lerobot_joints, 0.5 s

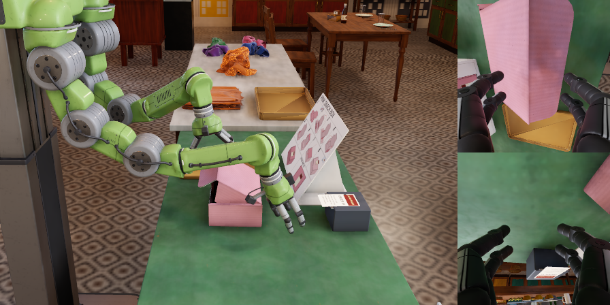R joints 5 20 31 52 163 98 36, 687 -199 79, 37 19 -91, -34 94 5, 70, tips 18 -43 147, 18 43 146, -18 43 147, -18 -43 146. L joints -28 -19 71 69 117 144 147, 471 16 167, 21 0 -98, -98 2 -21, 90, tips 18 53 147, 18 -53 147, -18 -53 147, -18 53 146. Torso joints 710. Base. Camera 513 -1434 797, 0 92 -39, 100 0 1
{"right_j1.pos": 5.2, "right_j2.pos": 19.8, "right_j3.pos": 30.7, "right_j4.pos": 51.9, "right_j5.pos": 162.7, "right_j6.pos": 98.1, "right_j7.pos": 36.1, "right_grip.pos": 55, "right_thumb_x.pos": 18.0, "right_thumb_y.pos": -42.9, "right_thumb_z.pos": 146.9, "right_index_x.pos": 18.4, "right_index_y.pos": 43.1, "right_index_z.pos": 146.1, "right_middle_x.pos": -18.4, "right_middle_y.pos": 42.8, "right_middle_z.pos": 146.6, "right_ring_x.pos": -18.4, "right_ring_y.pos": -42.7, "right_ring_z.pos": 146.3, "left_j1.pos": -28.1, "left_j2.pos": -18.6, "left_j3.pos": 71.0, "left_j4.pos": 69.4, "left_j5.pos": 117.3, "left_j6.pos": 143.7, "left_j7.pos": 147.4, "left_grip.pos": 71, "left_thumb_x.pos": 18.2, "left_thumb_y.pos": 52.7, "left_thumb_z.pos": 146.6, "left_index_x.pos": 18.4, "left_index_y.pos": -52.9, "left_index_z.pos": 146.8, "left_middle_x.pos": -18.4, "left_middle_y.pos": -53.2, "left_middle_z.pos": 146.7, "left_ring_x.pos": -18.4, "left_ring_y.pos": 52.7, "left_ring_z.pos": 146.2, "t1.pos": 709.8, "forward.pos": 0.0, "left.pos": 0.0, "turn_left.pos": 0.0}

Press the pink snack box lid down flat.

{"right_j1.pos": -3.9, "right_j2.pos": 30.1, "right_j3.pos": 22.5, "right_j4.pos": 42.0, "right_j5.pos": 155.6, "right_j6.pos": 91.5, "right_j7.pos": 60.8, "right_grip.pos": 56, "right_thumb_x.pos": 18.0, "right_thumb_y.pos": -42.4, "right_thumb_z.pos": 146.9, "right_index_x.pos": 18.4, "right_index_y.pos": 42.5, "right_index_z.pos": 145.7, "right_middle_x.pos": -18.4, "right_middle_y.pos": 43.1, "right_middle_z.pos": 146.6, "right_ring_x.pos": -18.4, "right_ring_y.pos": -43.0, "right_ring_z.pos": 146.3, "left_j1.pos": -28.3, "left_j2.pos": -18.8, "left_j3.pos": 71.2, "left_j4.pos": 69.6, "left_j5.pos": 117.1, "left_j6.pos": 143.9, "left_j7.pos": 147.4, "left_grip.pos": 71, "left_thumb_x.pos": 18.1, "left_thumb_y.pos": 52.7, "left_thumb_z.pos": 146.6, "left_index_x.pos": 18.4, "left_index_y.pos": -53.2, "left_index_z.pos": 146.8, "left_middle_x.pos": -18.4, "left_middle_y.pos": -53.5, "left_middle_z.pos": 146.7, "left_ring_x.pos": -18.4, "left_ring_y.pos": 52.4, "left_ring_z.pos": 146.2, "t1.pos": 709.8, "forward.pos": 0.0, "left.pos": 0.0, "turn_left.pos": 0.0}
